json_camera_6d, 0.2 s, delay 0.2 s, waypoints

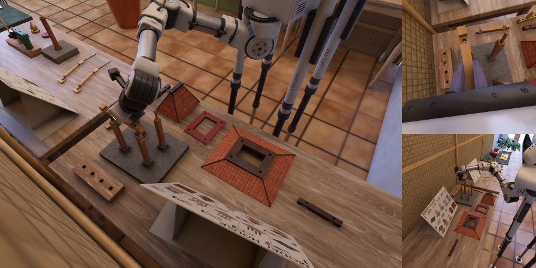R -249 -55 704, -52 23 83, 54 -66 52, 17. Base. Camera 776, 0 -62 -78
{"arm": {"position": [-0.249, -0.055, 0.704], "rotation": [-0.661, -0.719, -0.216, 0.545, -0.657, 0.521], "gripper": 0.017}, "base": [0.000, 0.000, 0.000]}

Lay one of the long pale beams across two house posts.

{"arm": {"position": [-0.250, -0.049, 0.713], "rotation": [-0.666, -0.713, -0.219, 0.535, -0.662, 0.525], "gripper": 0.000}, "base": [-0.001, 0.000, 0.000]}
